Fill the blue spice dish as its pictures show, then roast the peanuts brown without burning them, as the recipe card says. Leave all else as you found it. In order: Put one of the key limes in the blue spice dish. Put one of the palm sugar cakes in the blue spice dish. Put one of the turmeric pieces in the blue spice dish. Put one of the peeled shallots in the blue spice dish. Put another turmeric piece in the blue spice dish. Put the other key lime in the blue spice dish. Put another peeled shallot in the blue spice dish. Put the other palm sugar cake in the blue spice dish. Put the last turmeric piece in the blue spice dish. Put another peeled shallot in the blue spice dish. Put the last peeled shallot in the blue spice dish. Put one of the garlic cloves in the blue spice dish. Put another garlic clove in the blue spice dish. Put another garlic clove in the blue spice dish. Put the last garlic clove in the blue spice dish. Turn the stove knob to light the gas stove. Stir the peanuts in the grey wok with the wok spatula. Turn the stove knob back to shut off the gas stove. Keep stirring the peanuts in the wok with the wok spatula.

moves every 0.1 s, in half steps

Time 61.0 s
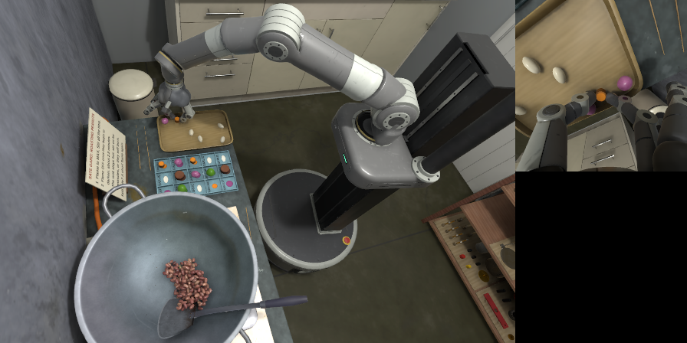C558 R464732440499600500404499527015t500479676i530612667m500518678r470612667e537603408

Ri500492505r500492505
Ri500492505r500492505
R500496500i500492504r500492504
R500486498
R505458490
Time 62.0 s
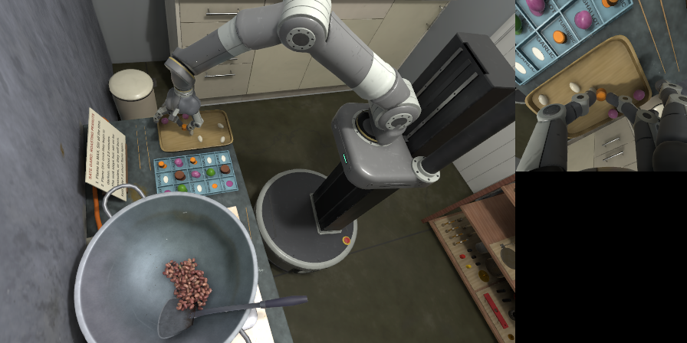C558 R475720420497600501406496533015t500479676i530600673m500518678r470600673e544585396

R556500408502510502500
R556502408500510500500
R555500408500510500500
R555500408502510502500
R555500408502510502500e537476431
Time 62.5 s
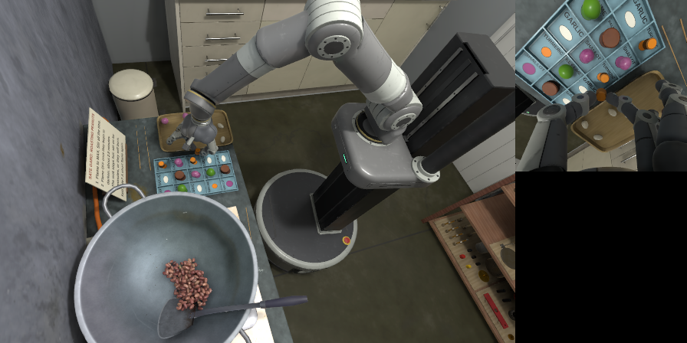C558 R489720397495600503409494542015t500479676i530600673m500518678r470600673e554575379

R557500408500510502500e537480433
R557502408500510502500
R552510414500510502500
R543530427500508500500
R530546448
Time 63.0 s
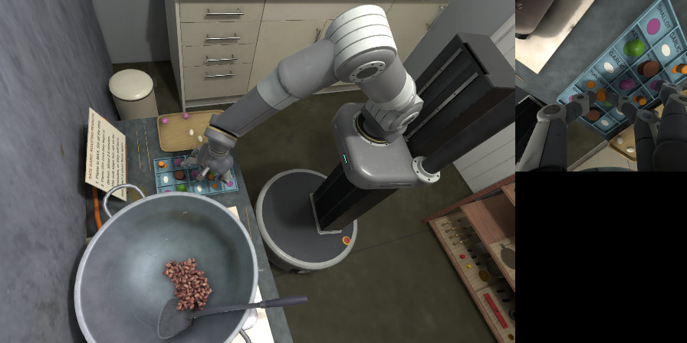C558 R504725372493600504414491550015t500479676i530600673m500518678r470600673e562572362

R516548475
R506536494500500500500
R500518502
hold
R500500500
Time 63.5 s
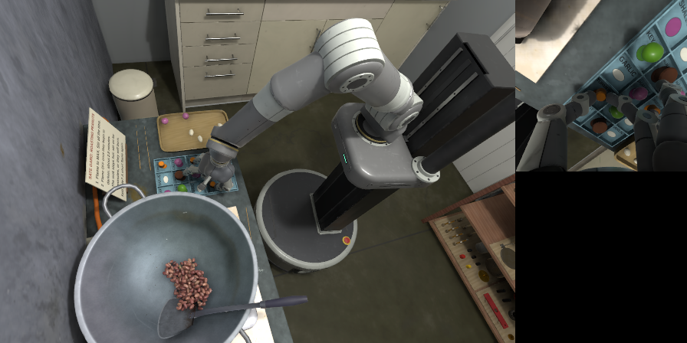C558 R506731370493600505414491550015t500479676i530600673m500518678r470600673e559576360

hold
Rt500503499m500495499
R500498500t500501500m500499500
Rt500499500m500501500
R500498500t500497500m500502500
Rt500496500m500503500
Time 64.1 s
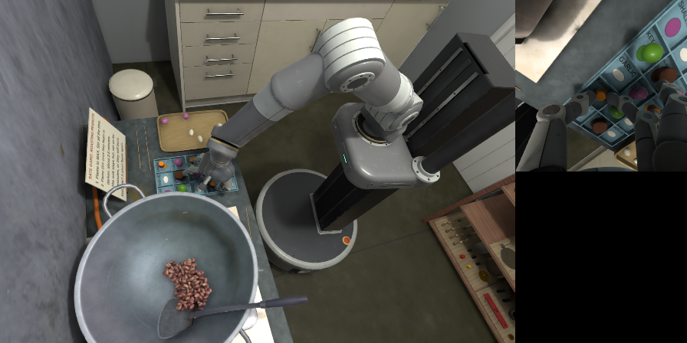C558 R506731370493600505414492550019t500478676i530600673m500520678r470600673e559576360

hold
Ri500508496r500508496
Ri500514492r500516491
R500496500t500495500i500516490m500505500r500518488
R500490500t500491500i500514490m500510500r500514490
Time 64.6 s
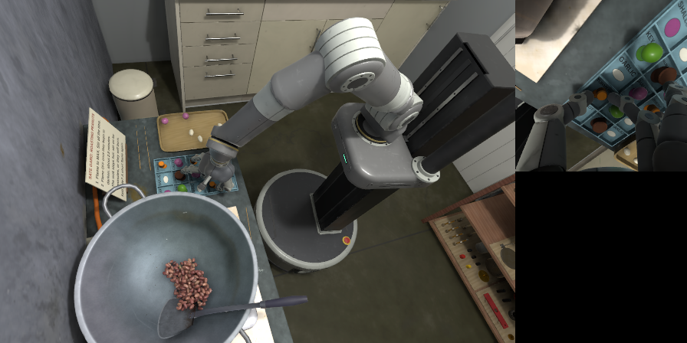C558 R506731370493600505414492550025t500474676i530612667m500523679r470613666e560576360

R498476504i500511491r500510492
R495454512500498500500i500508494
R486446531500494500500i500505496r500504497
R472464560500482498500
R460486583500474496500i500501499r500501499
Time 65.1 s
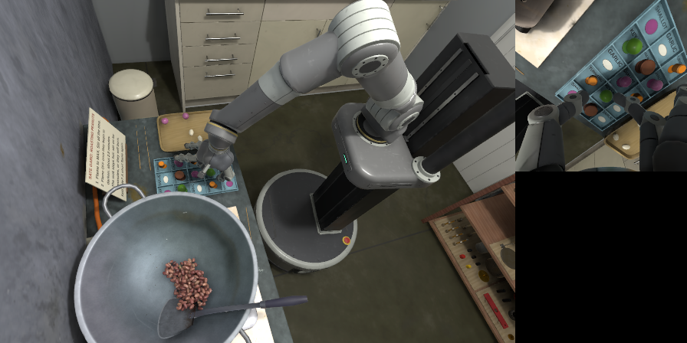C558 R502721377493600504411491544042t500466676i530624658m500532679r470625657e562570366

R455498594500472496500
R457502593500470496500
R459502593500470496500r500503497
R457504593500472496500
R457502593500472498500
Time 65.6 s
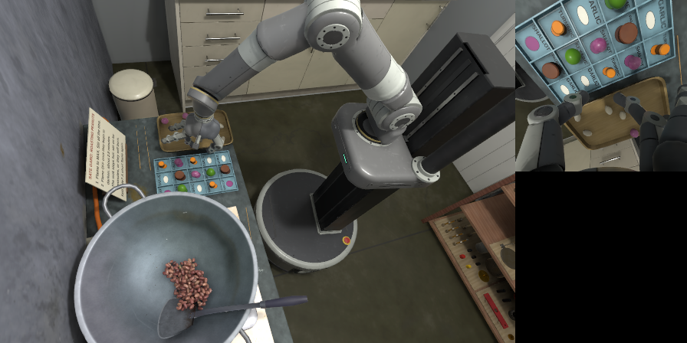C558 R490721403496600502402496517042t500466676i530625657m500532679r470622660e552574386

R458502591500472498500
R459502593500472498500
R457504593498472498500
R456502591498472498500
R458502589500472498500
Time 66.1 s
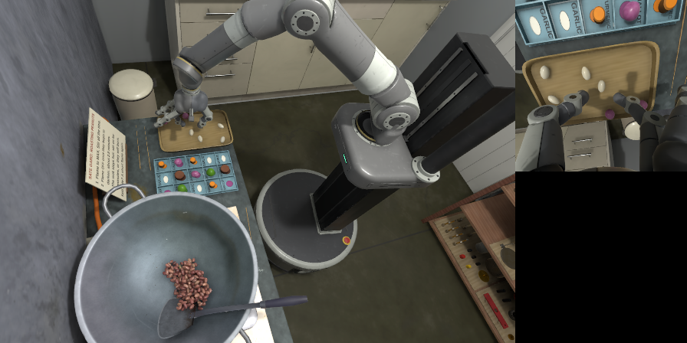C558 R478722429499600500401499489042t500466676i530625657m500532679r470622659e546583406

R464502579500474500500
R471502566500482500500
R477502548500492500500
R484500529
R493500513500500502500
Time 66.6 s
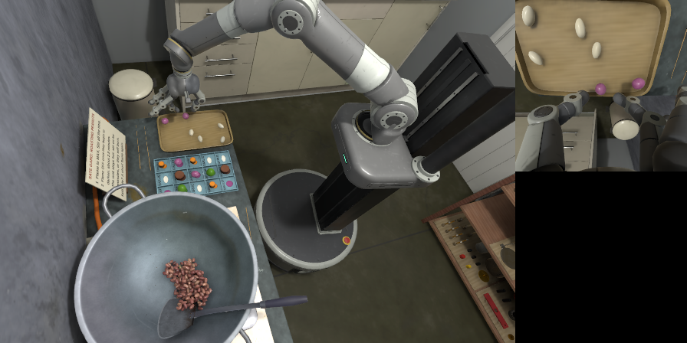C558 R471722444500600500403500475042t500466676i530625657m500532679r470622659e543592417

hold
hold
hold
R500528500t500506499m500494499r500503498
R500552500
